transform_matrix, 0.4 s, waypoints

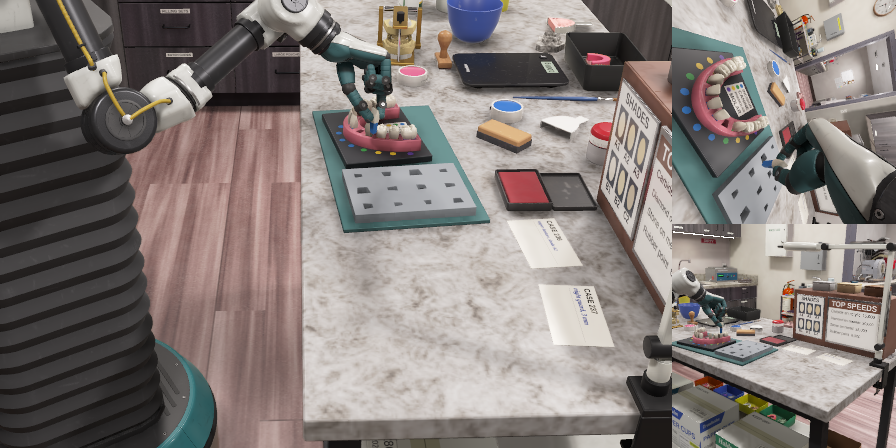R 448 -436 116, 2 -50 -87, 100 -7 6, 1, tips 16 34 124, 17 56 126, 7 45 63, -10 42 56, -22 42 51. Base. Camera -281 -1456 706, 46 71 -54, 84 -54 1
matrix: 0.089 0.996 0.016 0.448 0.864 -0.069 -0.498 -0.436 -0.495 0.058 -0.867 0.116; gripper: 0.001; thumb: 0.016 0.034 0.124; index: 0.017 0.056 0.126; middle: 0.007 0.045 0.063; ring: -0.010 0.042 0.056; little: -0.022 0.042 0.051
base: 0.000 0.000 0.000

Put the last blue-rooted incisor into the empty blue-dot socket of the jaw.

matrix: -0.141 0.980 0.137 0.475 0.857 0.191 -0.478 -0.354 -0.495 0.050 -0.867 0.110; gripper: 0.000; thumb: 0.018 0.049 0.119; index: 0.019 0.040 0.120; ring: -0.011 0.042 0.056; little: -0.022 0.041 0.051
